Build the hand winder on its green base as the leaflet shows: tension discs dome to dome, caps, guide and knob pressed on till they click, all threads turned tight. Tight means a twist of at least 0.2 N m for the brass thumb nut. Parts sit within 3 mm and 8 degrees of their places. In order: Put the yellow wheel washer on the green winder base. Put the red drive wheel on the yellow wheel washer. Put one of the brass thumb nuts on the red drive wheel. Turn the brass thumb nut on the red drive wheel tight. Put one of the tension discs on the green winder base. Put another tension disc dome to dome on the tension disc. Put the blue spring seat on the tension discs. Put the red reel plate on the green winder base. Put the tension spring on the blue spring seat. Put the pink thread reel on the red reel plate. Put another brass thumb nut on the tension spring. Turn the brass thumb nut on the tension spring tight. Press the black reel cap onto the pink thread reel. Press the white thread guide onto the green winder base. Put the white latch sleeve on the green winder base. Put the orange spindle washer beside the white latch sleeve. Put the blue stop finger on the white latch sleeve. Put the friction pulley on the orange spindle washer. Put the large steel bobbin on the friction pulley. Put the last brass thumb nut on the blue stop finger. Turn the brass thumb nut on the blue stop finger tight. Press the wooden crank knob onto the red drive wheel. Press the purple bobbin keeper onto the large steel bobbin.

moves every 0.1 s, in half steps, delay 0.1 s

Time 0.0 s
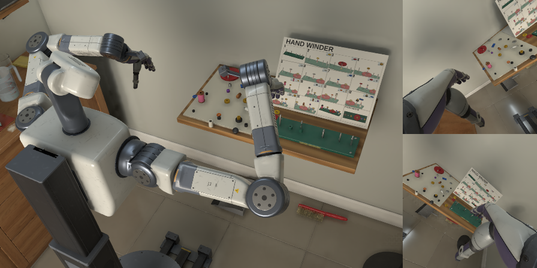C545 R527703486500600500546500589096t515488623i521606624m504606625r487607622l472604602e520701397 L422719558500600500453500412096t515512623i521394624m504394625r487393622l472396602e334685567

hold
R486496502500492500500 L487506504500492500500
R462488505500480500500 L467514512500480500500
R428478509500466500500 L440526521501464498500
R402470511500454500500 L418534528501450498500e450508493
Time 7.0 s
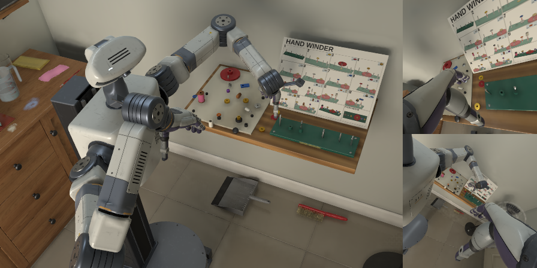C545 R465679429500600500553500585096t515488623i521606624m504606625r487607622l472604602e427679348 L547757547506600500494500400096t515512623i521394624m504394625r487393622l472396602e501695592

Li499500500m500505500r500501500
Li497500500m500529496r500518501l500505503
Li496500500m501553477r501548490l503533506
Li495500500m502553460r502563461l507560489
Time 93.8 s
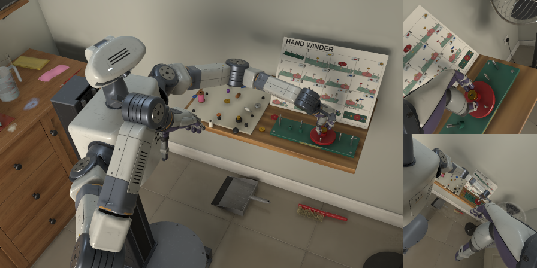C545 R465679429500600500553500585096t515488623i521606624m504606625r487607622l472604602e427679348 L594779531501600499425500433031t515477625i524430625m506430625r490460566l479461560e511733573

L501500498501386503500t500494500i500505500m500504500
L496500498501396503500m500505500
L496502498501416503500t500494500i500505500
L496500498501450503500t500499500i500506500m500505500
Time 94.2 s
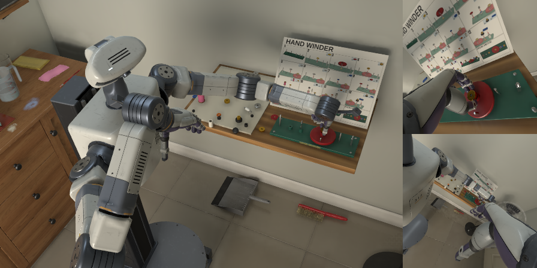C545 R465679429500600500553500585096t515488623i521606624m504606625r487607622l472604602e427679348 L594778531501600500495500400023t514473625i524435626m506435625r490460566l479461560e521735549

L498500499501478503500i500505500m500505500
Li500501500m500502500
Lt502484496i499506498m500505498r500500499l500500499
Lt504468488i498513495m500511494r500500497l501500497
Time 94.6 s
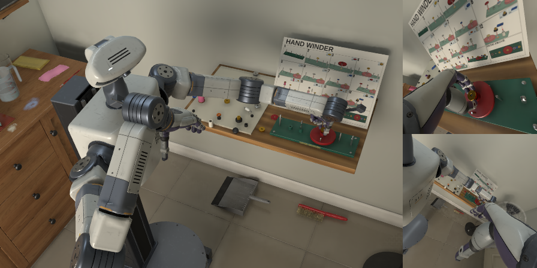C545 R465679429500600500553500585096t515488623i521606624m504606625r487607622l472604602e427679348 L594778531500600500505500400021t514473625i524437626m506437626r490460566l479461560e522734545

Lt506458480i497519492m499517491
Lt504466485i497516493m499514493r500500497l501499497
L499500502t504472489i497514495m500512495r500500497l501499497
L499500502500502500500t504473489e501494507
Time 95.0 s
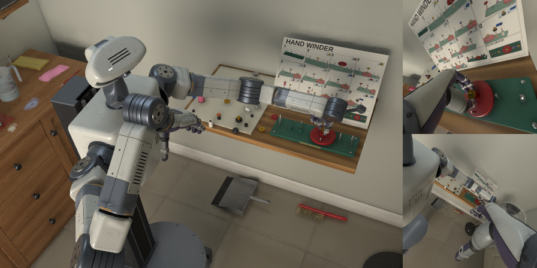C545 R465679429500600500553500585096t515488623i521606624m504606625r487607622l472604602e427679348 L594779531500600500504500400016t514469624i524438625m505438625r490460562l479461556e522734545

L499500502500510500500t504469487i497516494m500513494r500500497l500500498
L499500502500524500500t503472489i498514495m500512495r500500497l500500498
L499500502500542500500t504469487i498516494m499513494l500500498
L499500502500560500500t504465484i497518493m500515493r500499498l500499498
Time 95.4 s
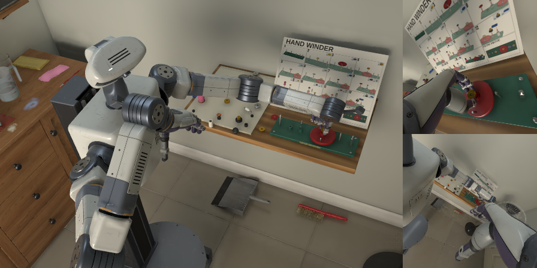C545 R465679429500600500553500585096t515488623i521606624m504606625r487607622l472604602e427679348 L594779531500600500494500400016t515469624i524437625m506438625r490460559l479460553e522734548

L499500502500570500500t503469487i497516494m500513494
L501500503500574500500t504465484i497518493m500515493l500499499
L501500503500572500500t505462481i497520492m499517491r499499499l500499499
L502500501498574499500e470486572
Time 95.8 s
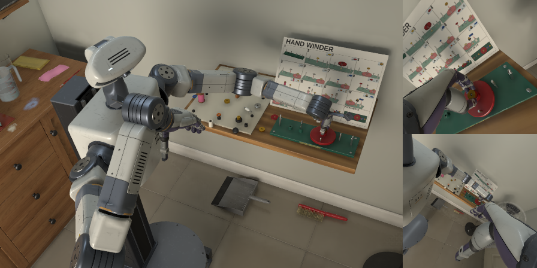C545 R465679429500600500553500585096t515488623i521606624m504606625r487607622l472604602e427679348 L594779531500600501445500417016t515469624i525438625m506438625r490459557l478459552e516735564

L502500501498574499500r499499499
L502498501500574500500r500498499
L502498501500572500500
L502498501500574500500
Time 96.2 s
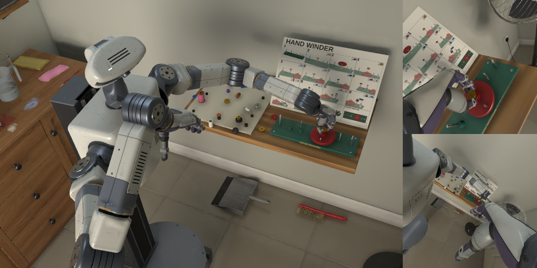C545 R465679429500600500553500585096t515488623i521606624m504606625r487607622l472604602e427679348 L594779531500600501415500447016t515469624i525438625m506438624r490458556l478458551e511732573

L502498501498574499500
L502498501498574499500
L500498500498574499500
L500498500498574499500
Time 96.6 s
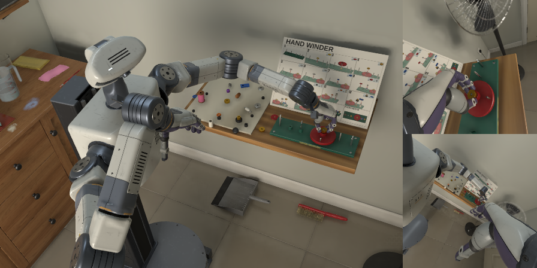C545 R465679429500600500553500585096t515488623i521606624m504606625r487607622l472604602e427679348 L594779531500600501400500494016t515469624i525438625m506438624r490457556l478458551e506729583

L501498498498574499500
L501498498498572499500e495486511
L501498498498572499500t501466484i496519492m499514493
L501498498500570500500t500463482i496522491m499515493
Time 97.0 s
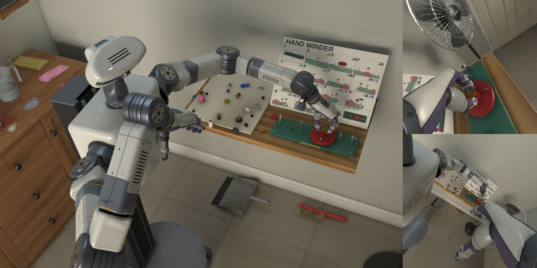C545 R465679429500600500553500585096t515488623i521606624m504606625r487607622l472604602e427679348 L594779532500600500409500542015t519468624i524436626m506439624r490457556l478458551e503727587

L500498496500558500500t497463482m500514493
L498500499500478500500m501513494
Lt494463482m501512494
hold
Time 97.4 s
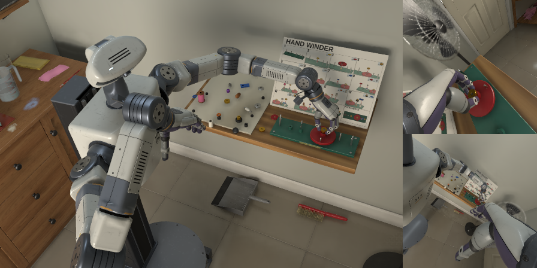C545 R465679429500600500553500585096t515488623i521606624m504606625r487607622l472604602e427679348 L594779532499600500417499555015t521468624i523436626m506440624r490457556l478458551e504727586

hold
L501500498
L501500498500510500500
L501500498500532500500t496464482m500515493
